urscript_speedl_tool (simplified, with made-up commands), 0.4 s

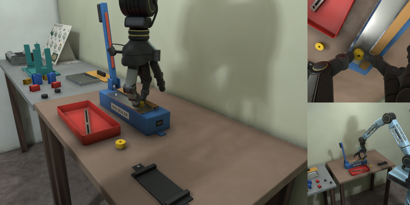R -42 254 699, 0 100 0, 41 0 91, 20, tips 0 -22 175, 30 112 167, 0 21 178, -30 112 167. Camera 355, 0 36 93, 100 -1 0

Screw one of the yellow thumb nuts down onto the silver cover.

speedl(in_tool([0.000, 0.001, 0.002, -0.01, 0.00, 1.77]), a=5)
rq_move(247)
set_thumb([0.000, 0.000, 0.000])
set_index([0.000, 0.000, 0.000])
set_middle([0.000, 0.000, 0.000])
set_ring([0.000, 0.000, 0.000])
